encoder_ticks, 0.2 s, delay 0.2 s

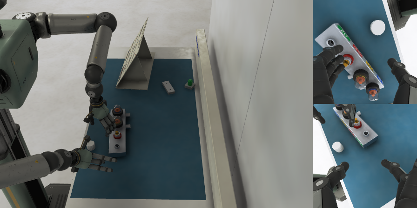R joints 61 83 -99 132 -21 -4 148, 388 -180 1035, 30 65 -70, 90 -44 -3, 68, tips 0 -43 145, 23 102 130, 0 42 147, -23 98 134. L joints 91 12 -110 113 -71 -7 158, 387 19 1012, 0 1 -100, -85 52 0, 93, tips 0 58 146, 23 -52 147, 0 -52 147, -23 -52 147. Torso joints 906. Base. Camera 687 -1052 2095, -3 75 -66, 100 2 -1
2744,2987,923,3546,1809,2002,3733,68,0,-43,145,23,102,130,0,42,147,-23,98,134,3086,2187,791,3335,1235,1970,3846,93,0,58,146,23,-52,147,0,-52,147,-23,-52,147,906,0,0,2048

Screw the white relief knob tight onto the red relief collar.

2777,2845,900,3421,1779,2142,3655,99,0,-59,144,23,103,129,0,57,146,-23,101,130,3084,2130,782,3429,1232,1937,3810,70,0,46,145,23,-40,147,0,-41,147,-23,-41,147,906,0,0,2048
